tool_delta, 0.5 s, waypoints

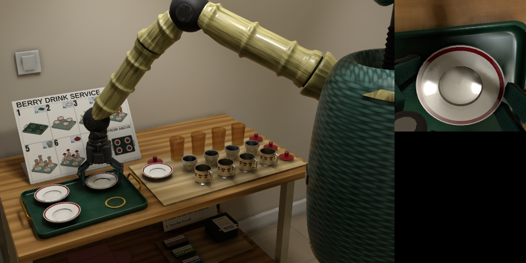R -329 785 1391, -1 100 0, 99 1 14, 112. Base. Camera 809, 0 39 92, 100 0 0

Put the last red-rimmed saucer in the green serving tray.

R500516465500500495500 B500500500
